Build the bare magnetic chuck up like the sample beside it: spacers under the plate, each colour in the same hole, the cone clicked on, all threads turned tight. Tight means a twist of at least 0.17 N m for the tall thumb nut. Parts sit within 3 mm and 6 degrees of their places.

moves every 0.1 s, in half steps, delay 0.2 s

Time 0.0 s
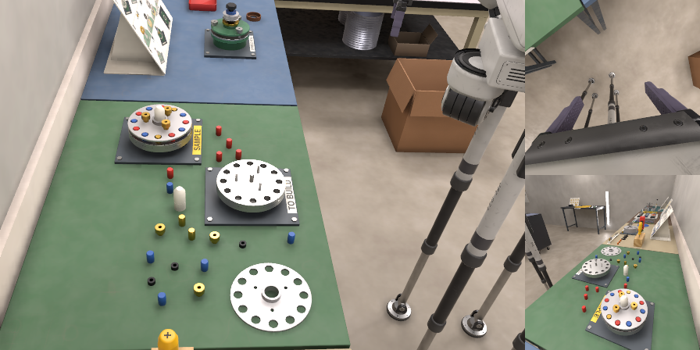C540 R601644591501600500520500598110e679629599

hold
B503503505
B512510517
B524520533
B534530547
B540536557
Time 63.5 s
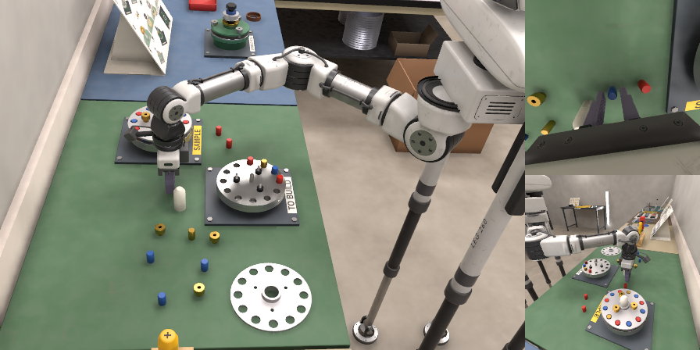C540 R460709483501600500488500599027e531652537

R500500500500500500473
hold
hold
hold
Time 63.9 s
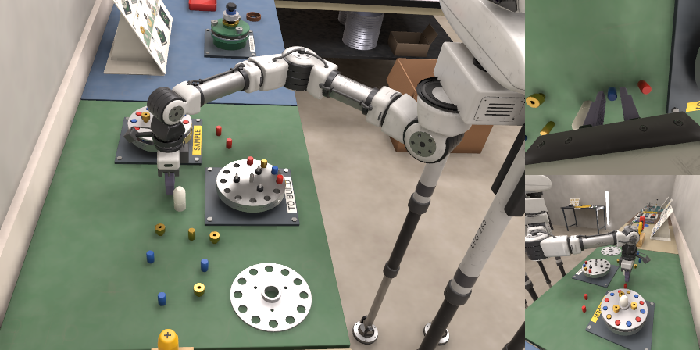C540 R459709483500600500488500599027e531652537

hold
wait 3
R502486501
R503472502
R515452506
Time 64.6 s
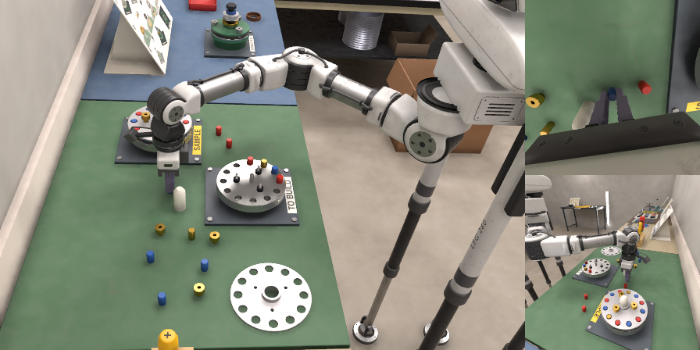C540 R460709483501600500488500599015e531652537

R532440510
R559442521e537466542
R583456530e553470558
R598468538e568484571
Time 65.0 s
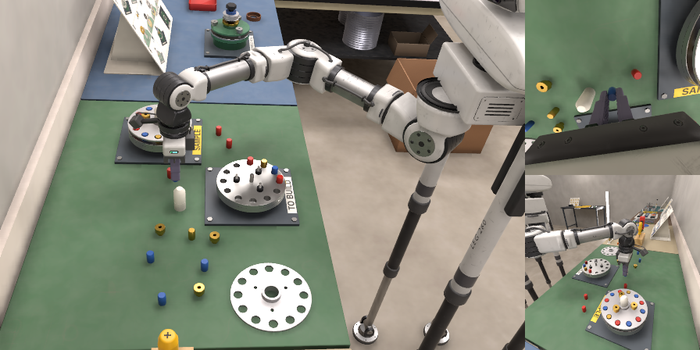C540 R464699485500600500488500599015e533649540

R602478538499500497500e572492568
R601482537e572492561
R596484534e570492553
R574496526e558500542
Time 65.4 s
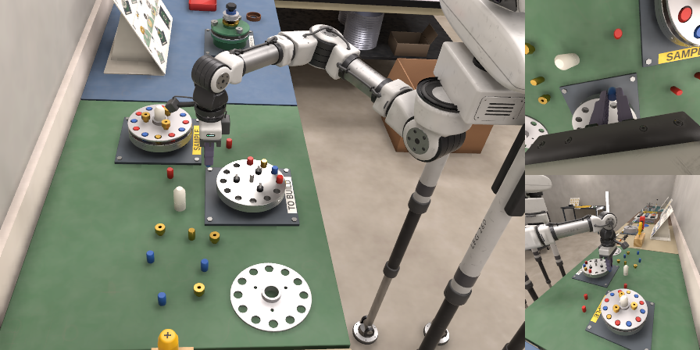C540 R484692493500600500488500599015e547644553

R551512518e540504527
R526522508
R509520504
R502514501
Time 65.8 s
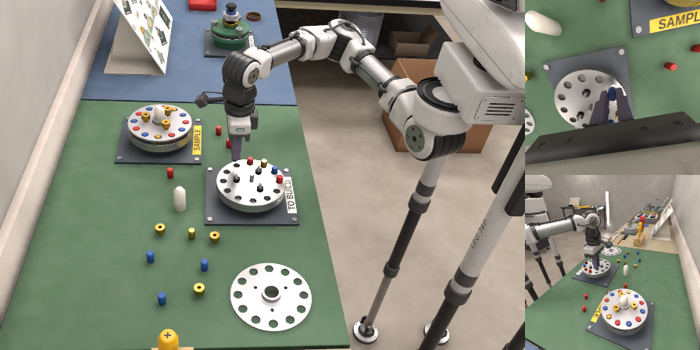C540 R498693497501600501488499599015e559644562

R502508501
hold
hold
hold
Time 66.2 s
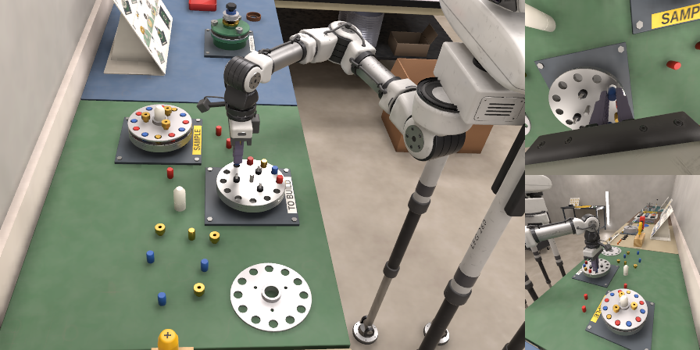C540 R499695498501600501488500599015e560645563

R500502500
R500504500
R500508500
R500510500
R500510500
R500510500
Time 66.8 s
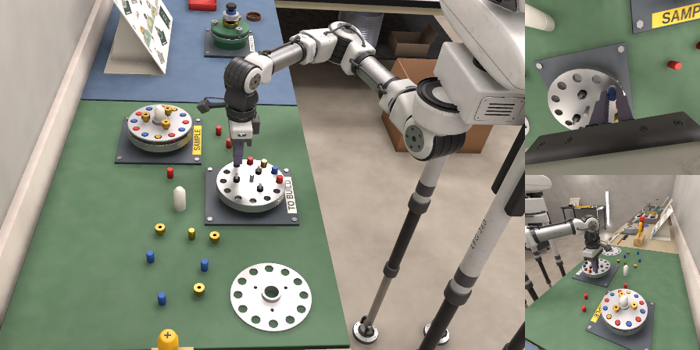C540 R499696498501600501488500599015e560646563

R500510500
R500510500
R500506500500500500513
hold
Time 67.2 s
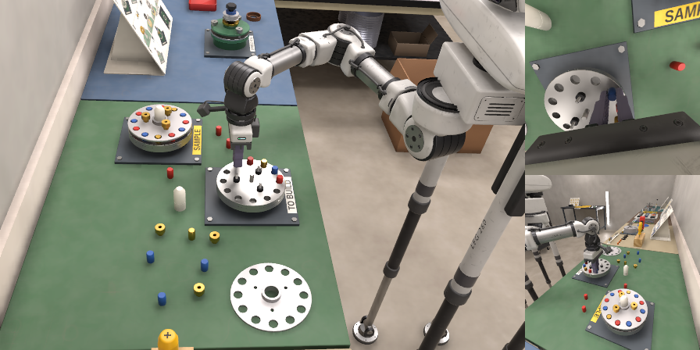C540 R499698498501600501488500599015e560647563

hold
hold
hold
hold
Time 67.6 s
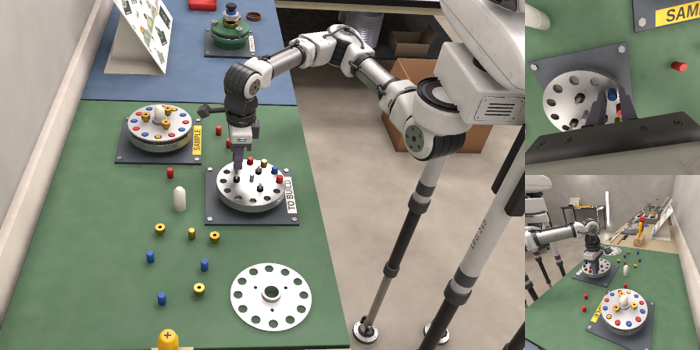C540 R499699498501600501488500599028e560648563

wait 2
R500488500
R499474504
R495462521
R493460542
R486478570e534494518
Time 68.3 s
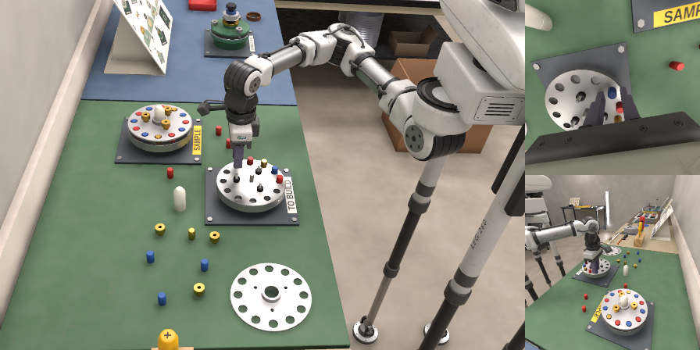C540 R499697498501600501488500599028e560647563

R482500594e543502522
R480516607e546512524
R481520606500498500500e535520519
R483524585e524522514
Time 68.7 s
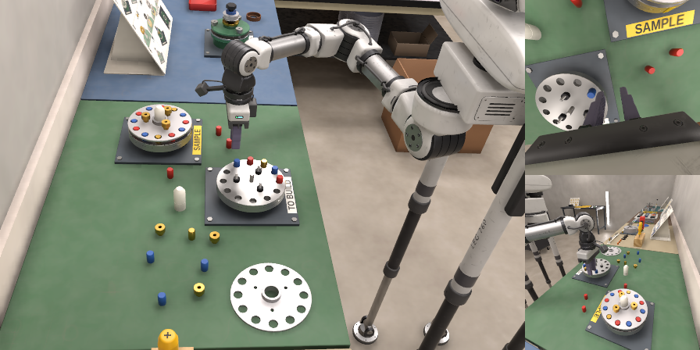C540 R496692511501600500488500599028e566645566

R489530558e518518510
R494530530e513512506
R498524513
R499516504
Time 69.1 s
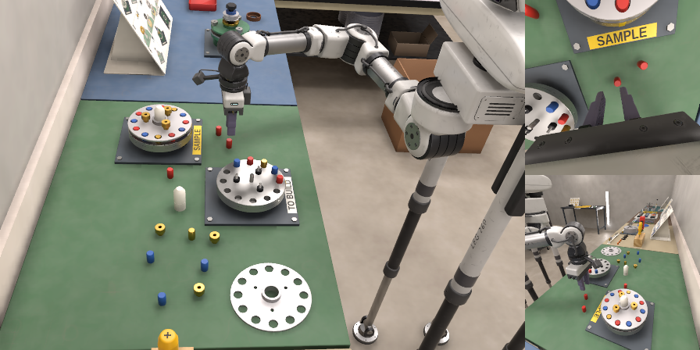C540 R493697529501600500487501599028e572649570

R499510502
hold
hold
hold
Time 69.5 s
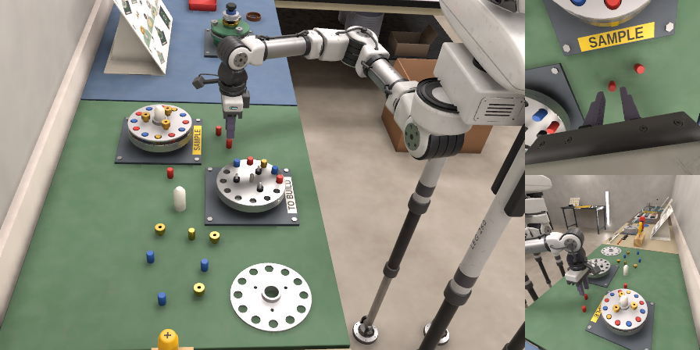C540 R492701531501600500487500599028e573651570

R501508498
R501518498
R500530500
R502536501
R502532501
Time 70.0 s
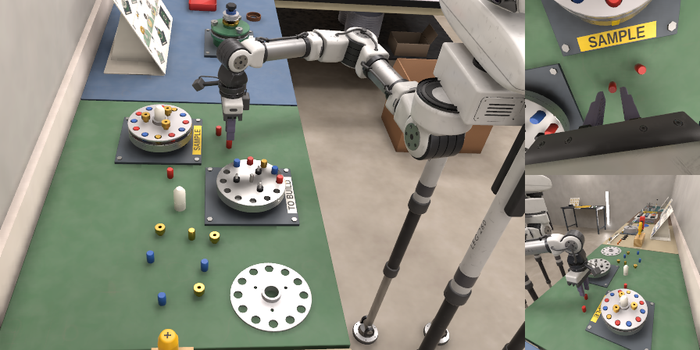C540 R492703531501600500487500599028e573652570

R500520500
hold
R500502500
R500500500500500500473
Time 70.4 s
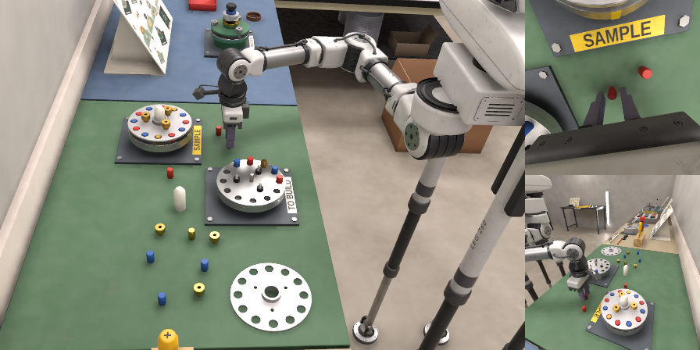C540 R493709531501600500487500599028e573656570

hold
hold
hold
hold
hold
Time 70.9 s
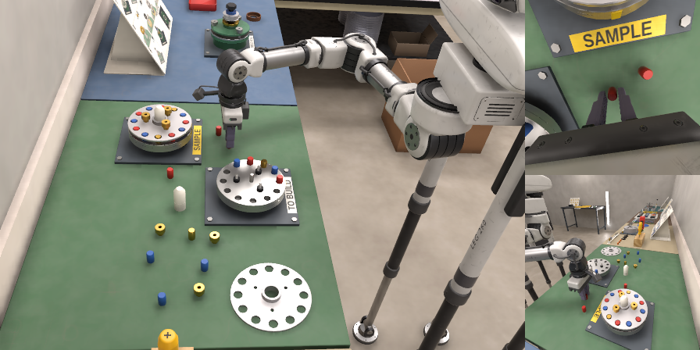C540 R493709531501600500487500599016e573656570

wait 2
R500486500
R501470496
R500450478e493468495
R500438457
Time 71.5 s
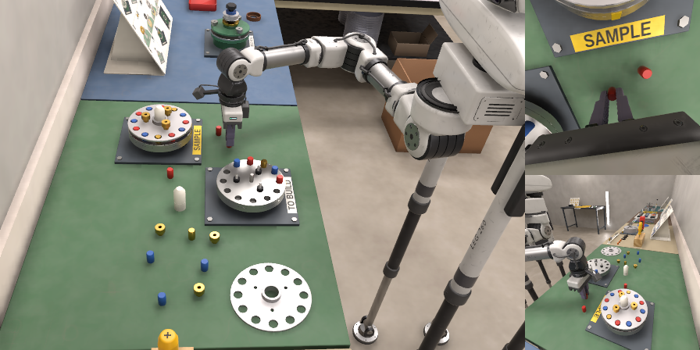C540 R493707531501600500487500599015e573655570

R501440428
R500450403e454470476
R501458392e447466468
R501460392
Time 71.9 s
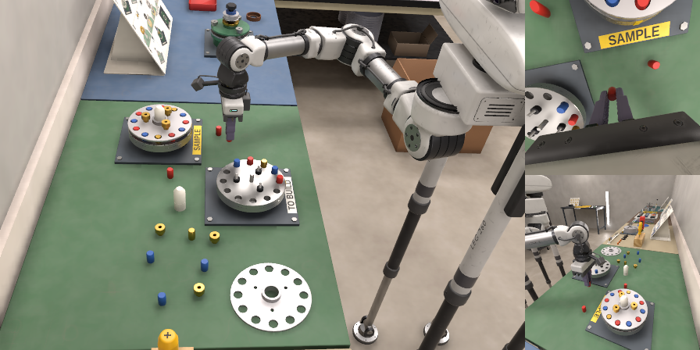C540 R493695520501600500487500599015e569649568

R501470399
R500484411
R501510438e467498477
R500530464e482508490
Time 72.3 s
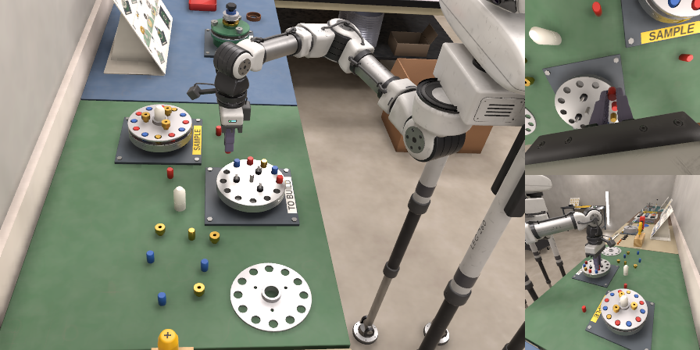C540 R493688498501600501487499599015e558643561

R500534486e492512497
R499526494
R501516498
R500508500
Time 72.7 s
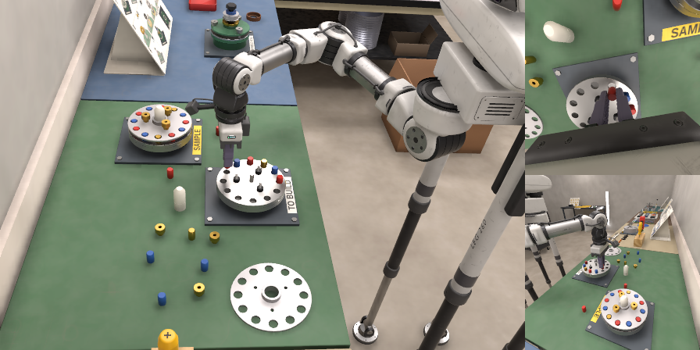C540 R493694491501600500487500599015e552644558

hold
hold
R500500500
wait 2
R500502500
R500504500
R502506501
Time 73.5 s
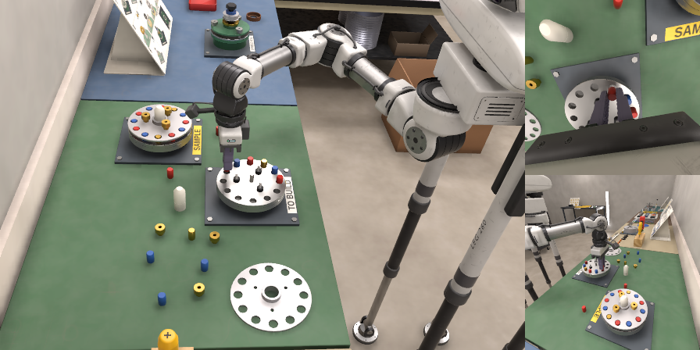C540 R493695491501600500487500599015e552645558

R502510501
R500512500
R500512500
R500510500
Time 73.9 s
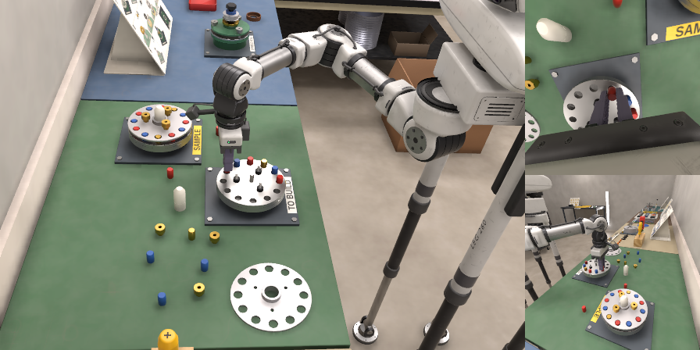C540 R493697491501600500487500599015e552646558

R500508500
R500506500500500500512
hold
hold
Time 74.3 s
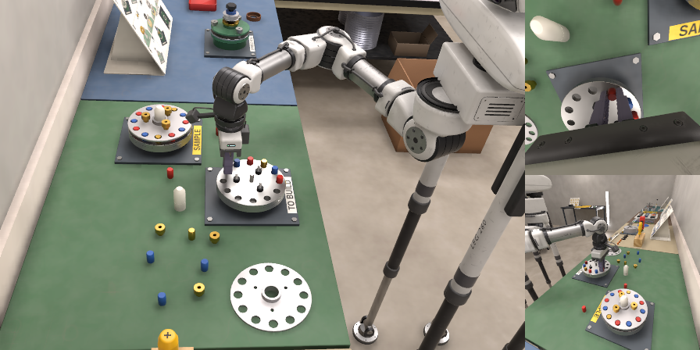C540 R493699491501600500487500599015e552647558

hold
hold
hold
hold
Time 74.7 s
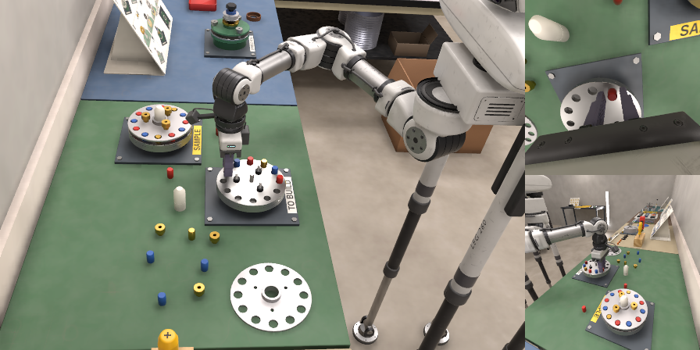C540 R493699491501600500487500599027e552647558

hold
R499488497
R499474494
R498462482500498500500
R496458463500494500500
R492472434500486500500e460478463
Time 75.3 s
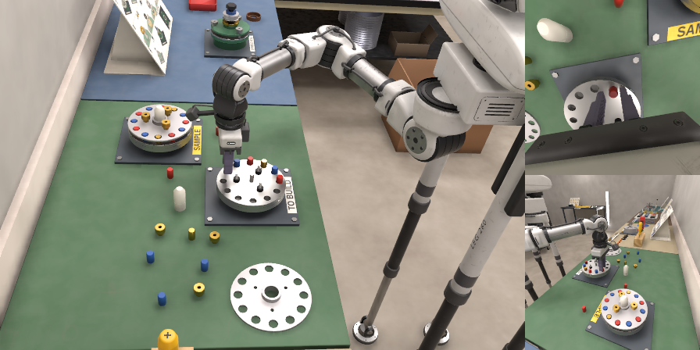C540 R493696491501600500487500599027e552646558

R489490410500482500500e446484448
R487504394500480500500e434494433
R486510389500478500500e435502429
R486510389500478500500e438500424
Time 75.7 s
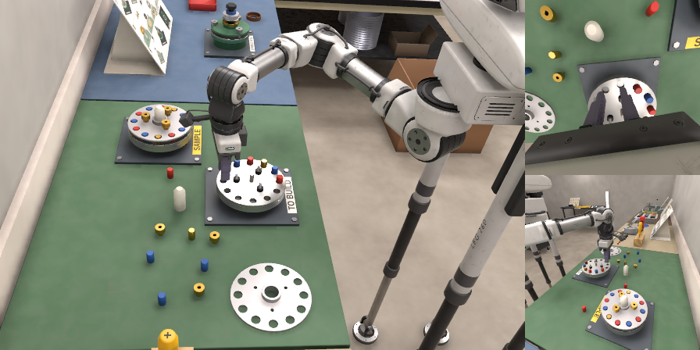C540 R491691476501600500477500597027e544642550

R488510390500478500500e442502419
R488510390499480502500e447504415
R488510390499480502500e450508410
R486508393500478500500e457506410
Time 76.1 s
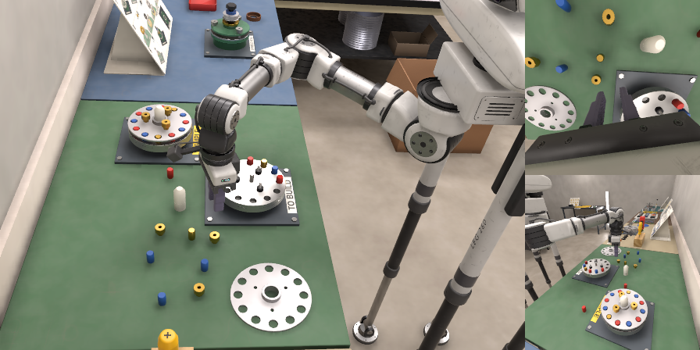C540 R489693453501600501462500592027e531642534

R488510400500480500500e463508412
R491520424499486502500e474510431
R493526449499490502500e485512458
R495526475e492514480
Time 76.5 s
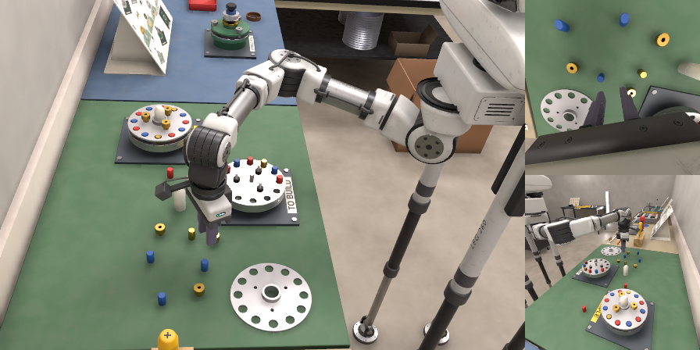C540 R486695431501600501449500586027e521644515

R498522492e498510496
R500514500
R500506500
hold
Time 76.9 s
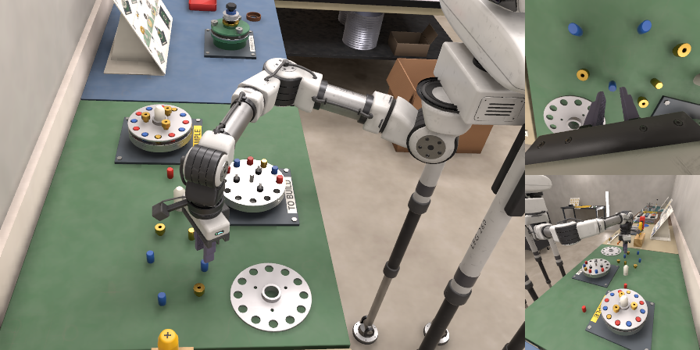C540 R485700426501600501446500584027e519646509

hold
hold
R500510500
R502520501
R502530501
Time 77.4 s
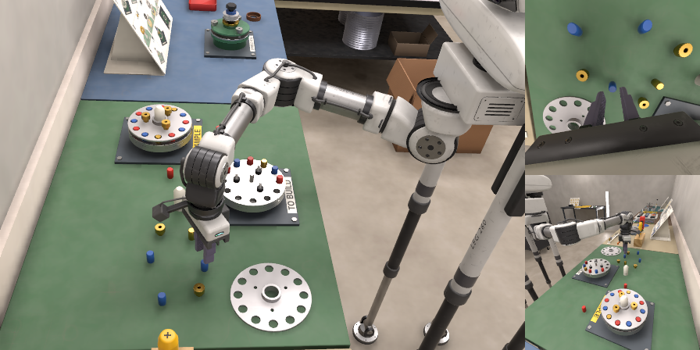C540 R485701426500600501446500584027e519646509

R500536500
R500532500
R500522500
hold
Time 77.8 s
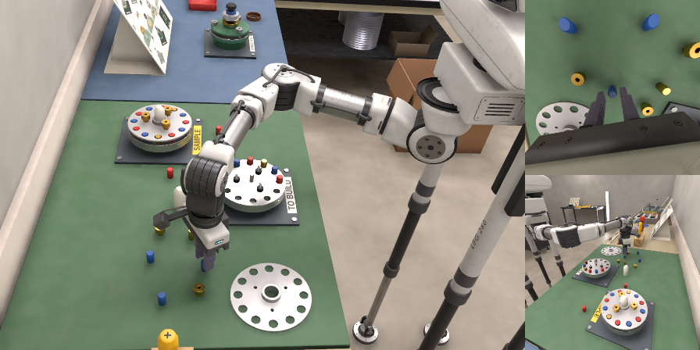C540 R485707426501600501447500584027e519650510

R500502500
R500500500500498500474
hold
hold
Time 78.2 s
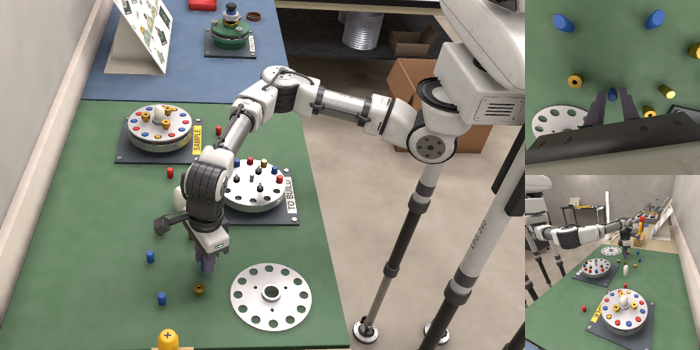C540 R485709426500600501446500584027e519651510

hold
hold
hold
hold
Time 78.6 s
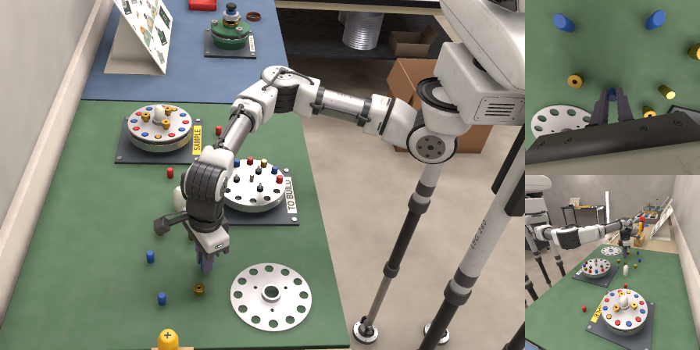C540 R485709426501600501446500584015e519651510

hold
R501486503
R500472507
R504458527e511474527
R506454552e517472546
R509458583e528476570
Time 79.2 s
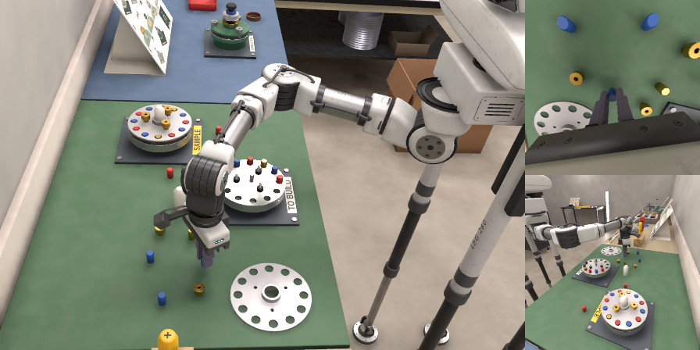C540 R485705427500600500446500584015e519650510

R511466602e538482586
R513470613e546488592
R512470614e553488592
R513472613
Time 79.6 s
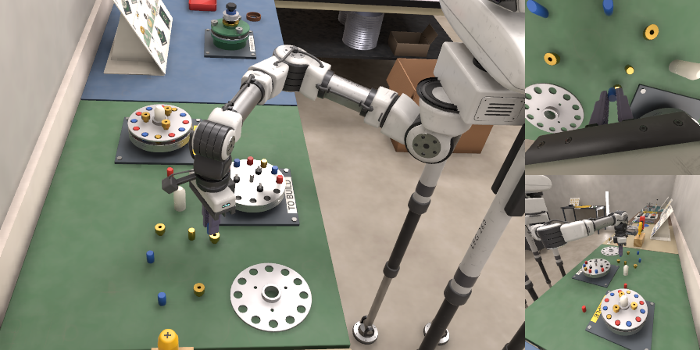C540 R487697445500600500446500584015e525645524

R511472612
R512476607
R510482599e558498564
R508500573e544498545
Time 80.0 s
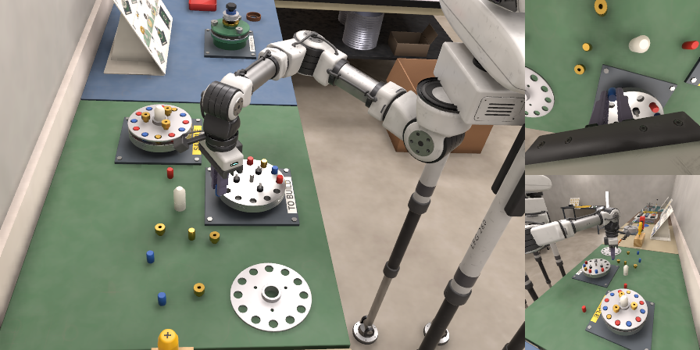C540 R490691469500600500446500584015e536644542

R504520547
R501528523
R500524507
R500516500
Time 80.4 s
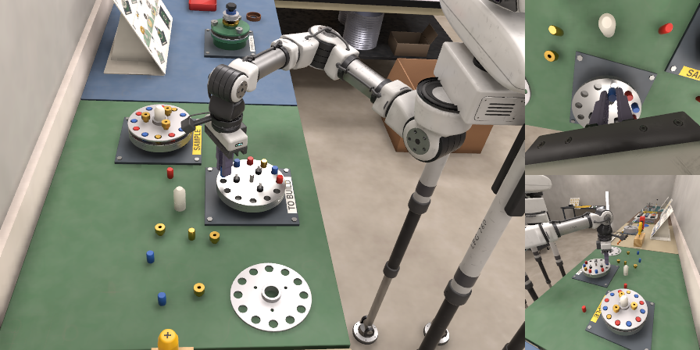C540 R491693482501600500446500584015e546645552

R500510500
hold
hold
hold
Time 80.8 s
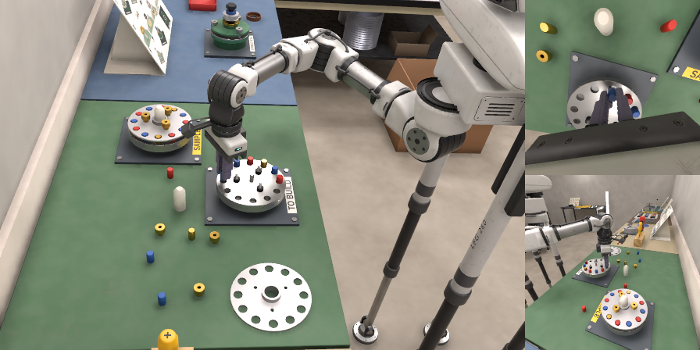C540 R491696483501600501446500584015e546647553

R500500500
R500504500
R502506501
R500510500
R500512500
R500512500
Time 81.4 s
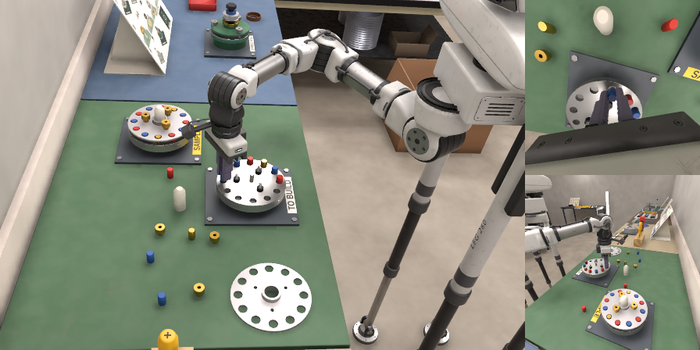C540 R492696483500600500446500584015e546647553

R500510500
R500508500
R500506500498500499512
hold
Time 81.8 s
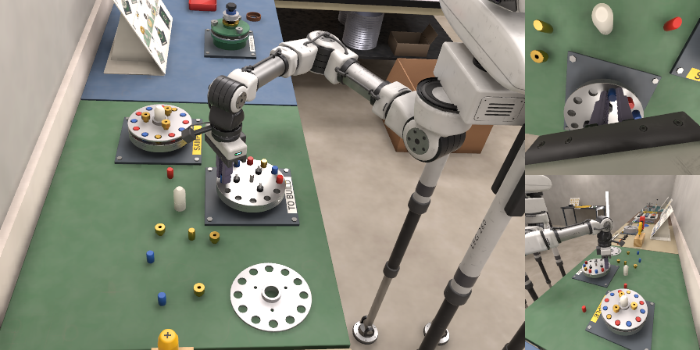C540 R491699483500600500446500584015e546649553

hold
hold
hold
hold
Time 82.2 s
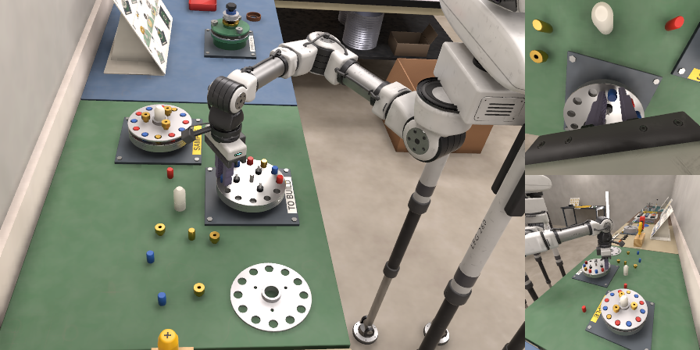C540 R491699483501600500446501584027e546649554

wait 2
R500490500
R497476501
R487464505
R472460512e496476492
R448474523e487478484
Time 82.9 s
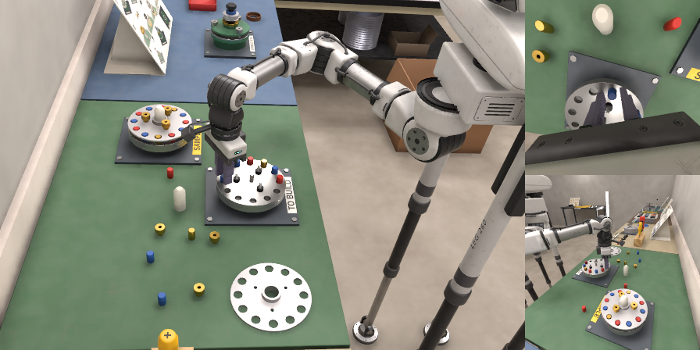C540 R491697483501600500446501584027e546648553

R426492530
R412508537
R408514539
R411518538
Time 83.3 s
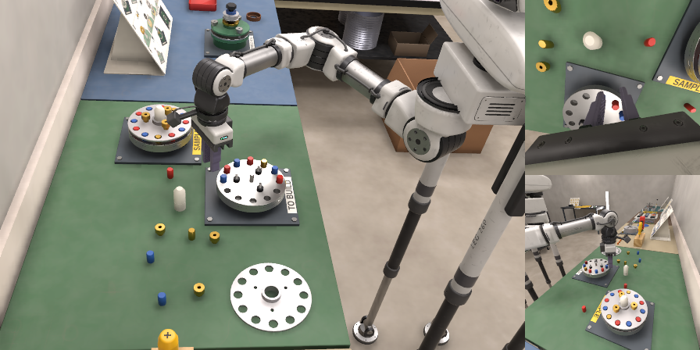C540 R481692487501600500446501584027e544645550

R418518536e471508468
R439524526e476508474
R463528516e484512484
R483528508e493510493
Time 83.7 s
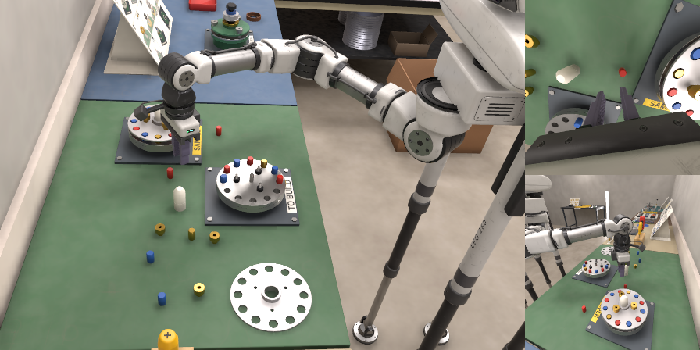C540 R463695495502600499446502584027e537648544

R492522502
R497512501
R500504500
hold
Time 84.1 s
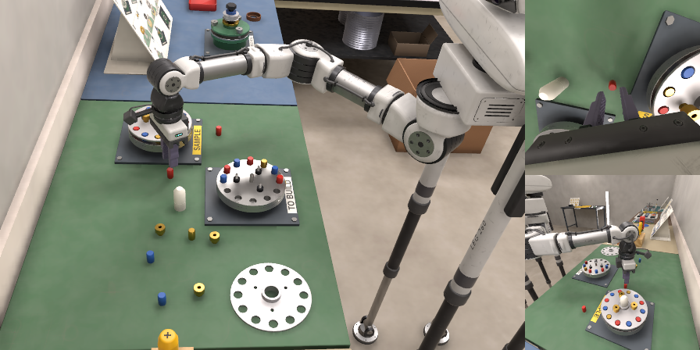C540 R458700497501600499446501584027e535650542

R500502500
hold
hold
hold
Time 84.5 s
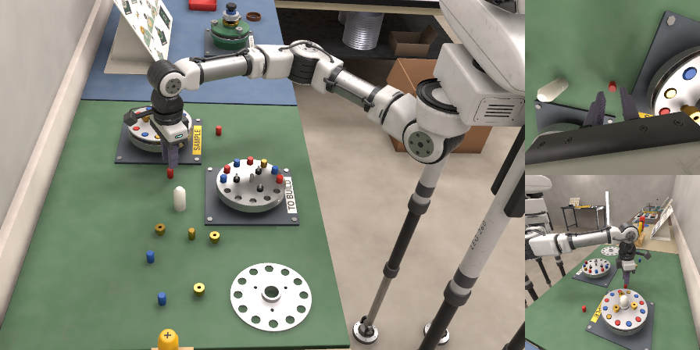C540 R458701497501600499446501584027e535650542

R500508500
R500518500
R500530500
R500536500
R500532500
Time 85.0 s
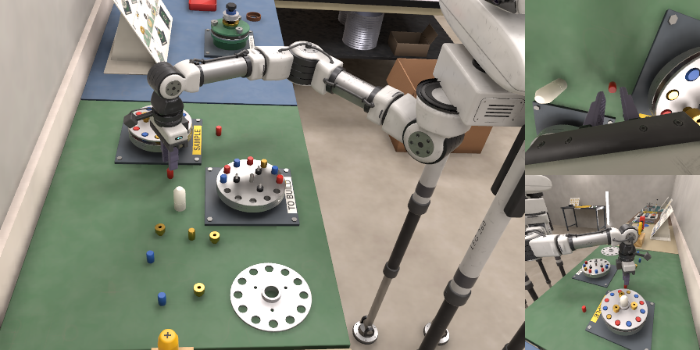C540 R458703497501600499446501584027e535651542

R500520500
R500508500
hold
hold
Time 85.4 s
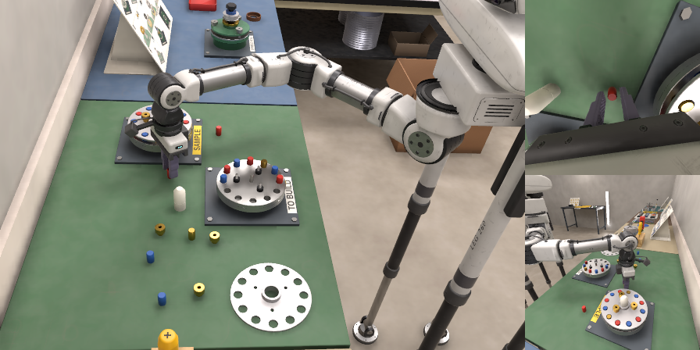C540 R458709497501600499446501584027e535655542

R500500500500500500473
hold
hold
hold
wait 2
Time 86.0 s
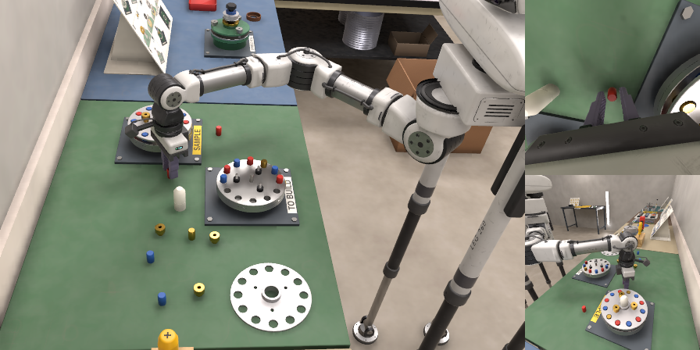C540 R458709497501600499446501584019e535655542

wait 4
R500488500
R504474498500498500500
R513456492500494500500
R526444484500488500500e510468510
